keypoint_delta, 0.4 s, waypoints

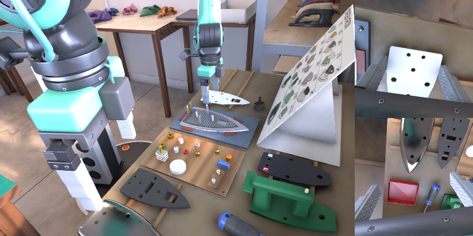R -109 213 214, 0 100 0, 17 0 99, 110. L 75 434 733, 0 100 0, 49 0 87, 80. Base. Camera 1254, -6 58 81, 99 11 0

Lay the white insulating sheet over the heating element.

R500500500500500500500500500 L499463497498501497503501505
